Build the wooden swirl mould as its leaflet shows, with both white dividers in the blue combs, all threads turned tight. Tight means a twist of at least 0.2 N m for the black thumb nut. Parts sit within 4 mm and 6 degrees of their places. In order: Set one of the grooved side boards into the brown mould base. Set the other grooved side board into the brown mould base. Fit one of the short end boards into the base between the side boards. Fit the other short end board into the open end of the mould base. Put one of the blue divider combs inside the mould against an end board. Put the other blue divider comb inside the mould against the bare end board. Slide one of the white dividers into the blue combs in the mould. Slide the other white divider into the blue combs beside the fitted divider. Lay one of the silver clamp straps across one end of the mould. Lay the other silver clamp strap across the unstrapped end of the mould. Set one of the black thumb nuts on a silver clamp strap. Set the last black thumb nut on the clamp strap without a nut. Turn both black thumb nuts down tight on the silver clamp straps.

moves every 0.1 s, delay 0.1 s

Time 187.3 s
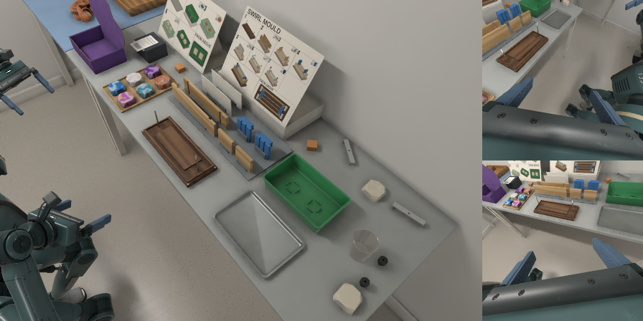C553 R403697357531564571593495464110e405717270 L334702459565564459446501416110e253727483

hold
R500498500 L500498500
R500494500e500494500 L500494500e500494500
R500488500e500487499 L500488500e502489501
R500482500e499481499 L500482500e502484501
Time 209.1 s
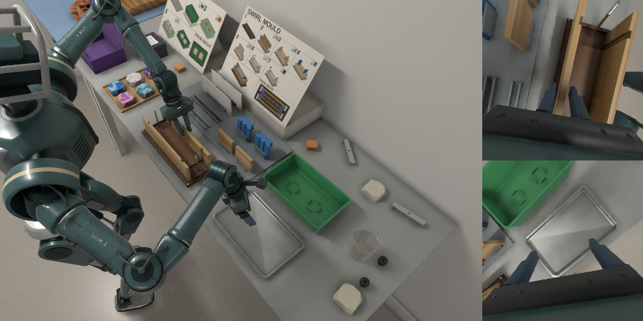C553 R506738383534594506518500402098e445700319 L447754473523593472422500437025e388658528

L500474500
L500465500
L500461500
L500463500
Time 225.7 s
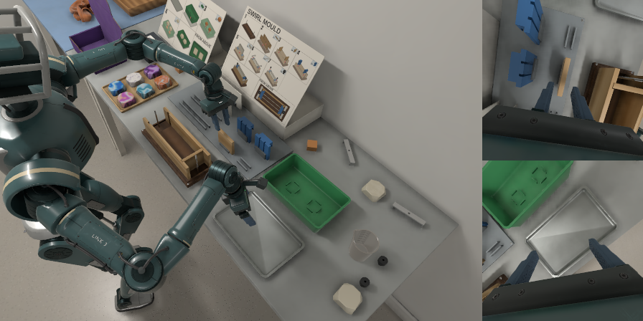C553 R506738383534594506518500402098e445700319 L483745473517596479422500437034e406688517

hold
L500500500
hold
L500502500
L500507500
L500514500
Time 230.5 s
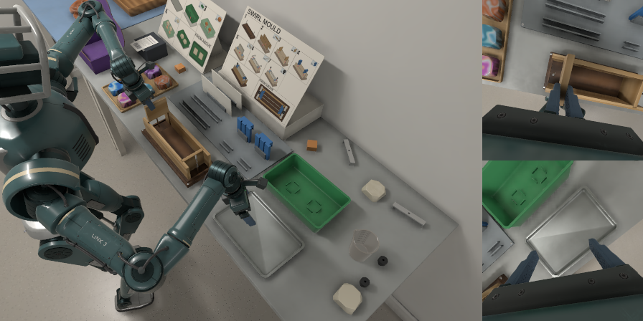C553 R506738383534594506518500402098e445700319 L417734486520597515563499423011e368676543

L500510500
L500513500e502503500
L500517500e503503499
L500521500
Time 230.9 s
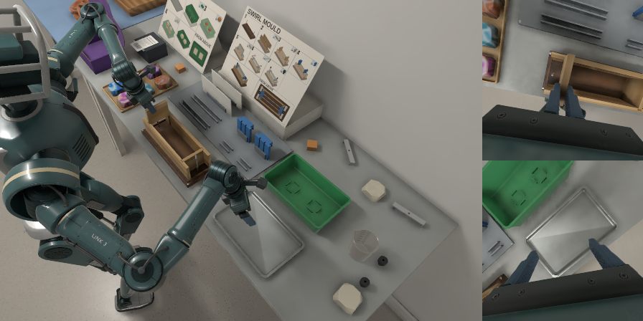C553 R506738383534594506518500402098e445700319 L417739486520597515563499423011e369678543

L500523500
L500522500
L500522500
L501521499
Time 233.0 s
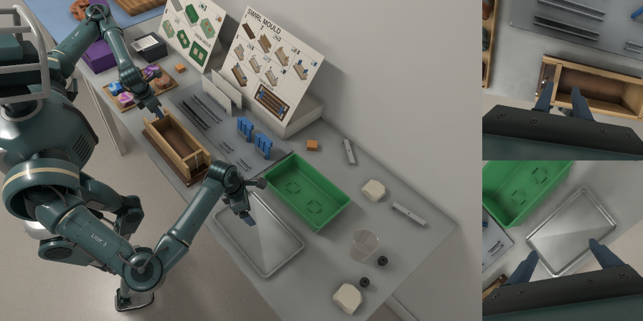C553 R506738383534594506518500402098e445700319 L427740486522596517563499423043e377677539

L552496498502501498540
L552497498502500498540
L553496498502500497532e529496480
L552496498
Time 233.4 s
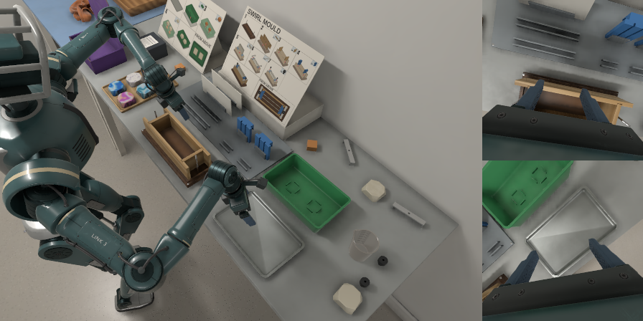C553 R506738383534594506518500402098e445700319 L449738485524595518563499423079e391676531

L552497498501500497500
L552497498501500497500
L552497498502500497500
L552497498
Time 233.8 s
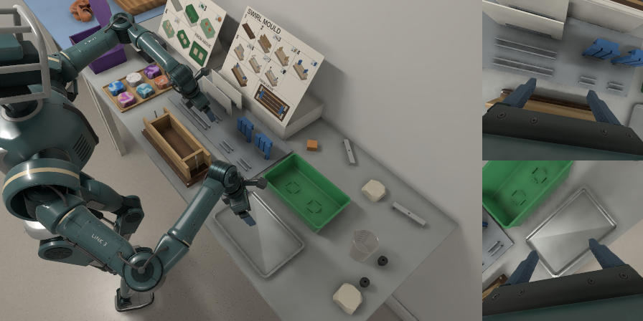C553 R506738383534594506518500402098e445700319 L472736484527594520563498422098e402677521

L553497498502500498500
L553497498502501497500
L548503498
L539513499501500498500
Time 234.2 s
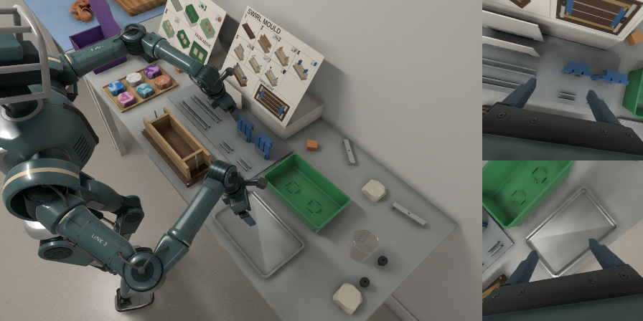C553 R506738383534594506518500402098e445700319 L494735483529593522563499422098e414679505

L526520500501500498500
L512519500
L503513501
hold
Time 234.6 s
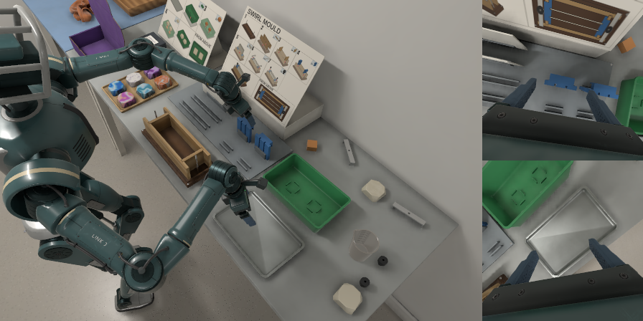C553 R506738383534594506518500402098e445700319 L503742483530593522563498422098e417684498

hold
L500500500
hold
L500503500
L500507500501500500500
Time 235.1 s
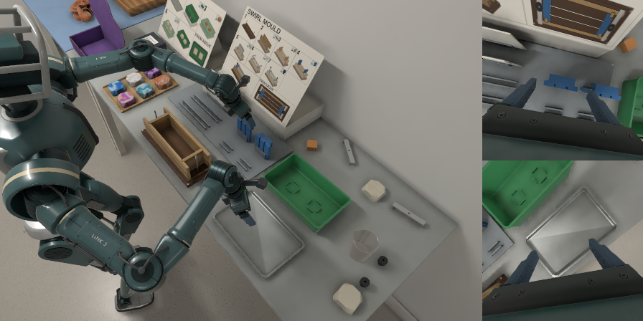C553 R506738383534594506518500402098e445700319 L503742483531592523563498422098e417685498

L500513501
L500518501
L500520501500499499500
L500516500
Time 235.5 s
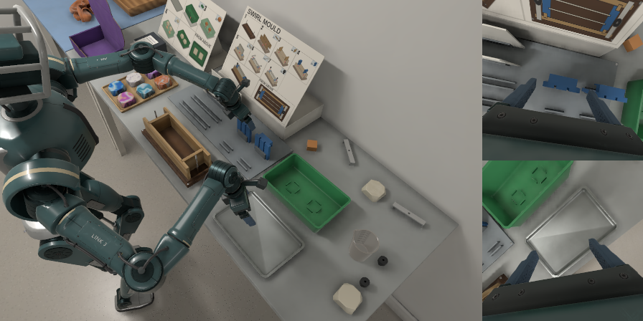C553 R506738383534594506518500402098e445700319 L503749483531592523563499422098e417688498

L500509500
hold
L500501500
hold
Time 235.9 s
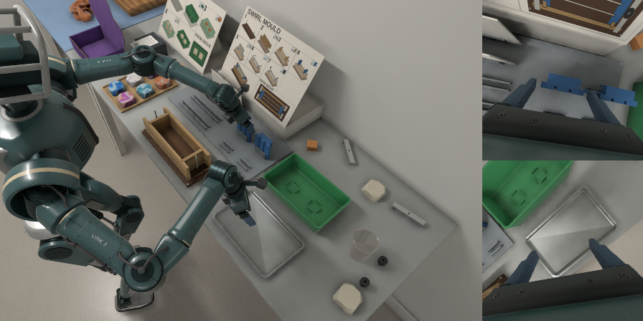C553 R506738383534594506518500402098e445700319 L503752483531592524563498423098e417689498

hold
L500500500500500500460
L500500500500500500460
L500500500500500500460
L500500500500500500460
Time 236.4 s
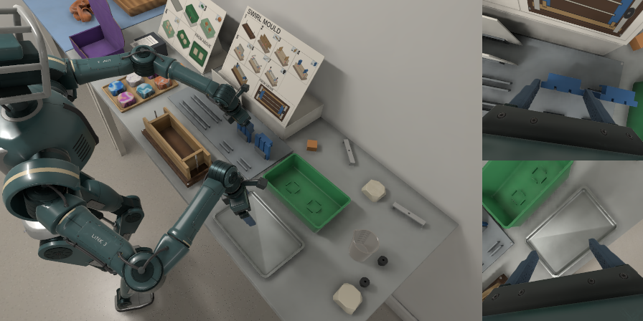C553 R506738383534594506518500402098e445700319 L503752483531592524563498423078e417690497

L500500500500500500490
L500500500500500500490
L500496500500500500490
L500490500
L500479500500501500500
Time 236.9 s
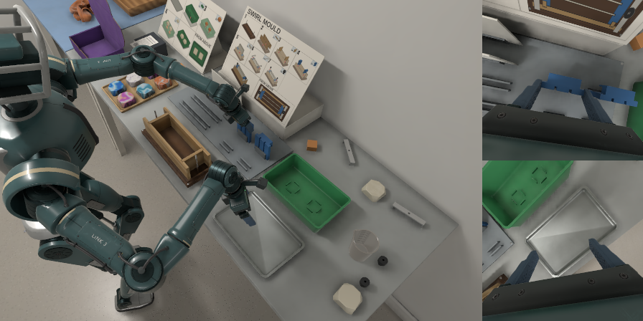C553 R506738383534594506518500402098e445700319 L503751483531592524563498423078e417689498

L499467499
L492461494500507500500
L481463485500517500500
L472471480500525501500e482479531
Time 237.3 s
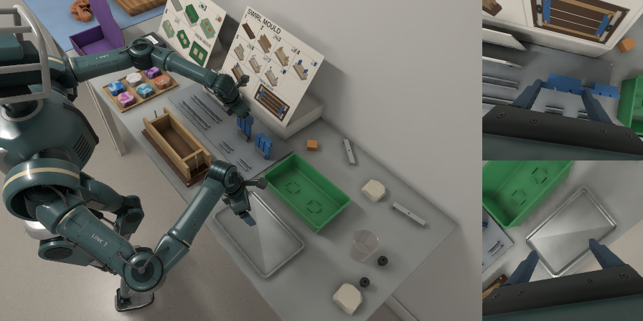C553 R506738383534594506518500402098e445700319 L501738481533592521557498418078e414680504

L468481477500530501500e481484530
L468489475500531501500
L468491474500532500500
L468490475500532500500
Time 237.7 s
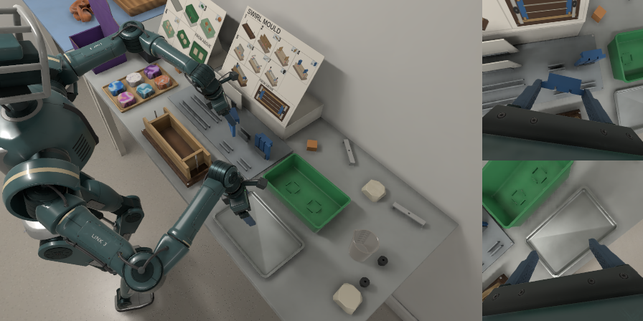C553 R506738383534594506518500402098e445700319 L487729471539592506517499401078e406675516

L467490476500532501500
L467490475500532501500
L467490475500532501500
L466491475500531500500
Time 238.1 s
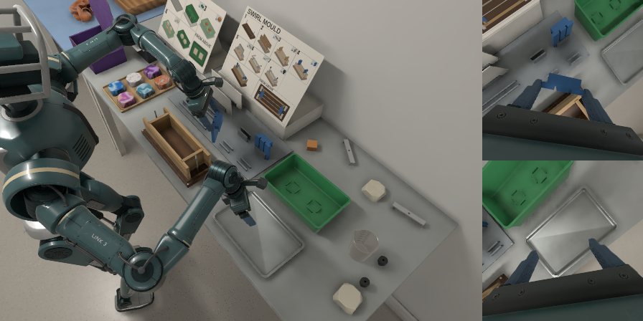C553 R506738383534594506518500402098e445700319 L473725460538592488469500405078e401675522

L465491475500531500500
L466496476500530501500
L469506478500527501500
L477514484499519501500
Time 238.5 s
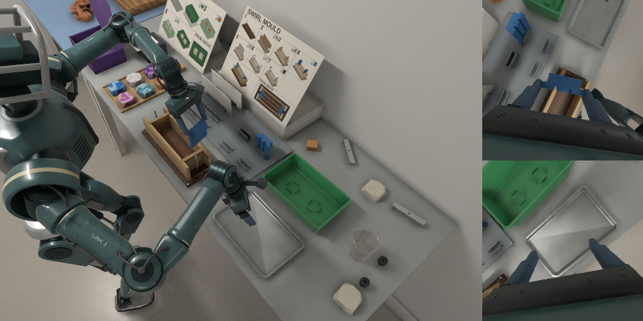C553 R506738383534594506518500402098e445700319 L458722450529592473431501428078e398677525

L489516493499509500500
L497512498e500502500
hold
hold
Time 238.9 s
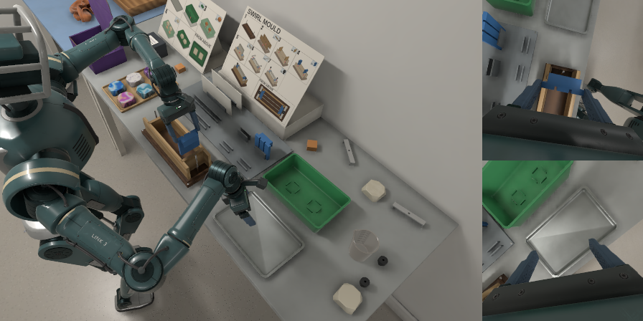C553 R506738383534594506518500402098e445700319 L454728447525592469422500437078e398678526

L500500500
hold
L500502500
L500504500500500501500
L500507500
